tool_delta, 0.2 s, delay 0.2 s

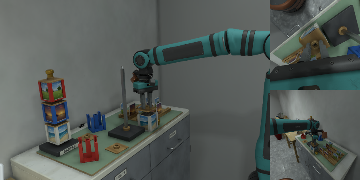R 33 395 1181, 0 100 1, -85 0 -53, 26. Camera 520, -1 26 97, 100 6 0

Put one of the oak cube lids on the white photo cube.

R503499501500500500474
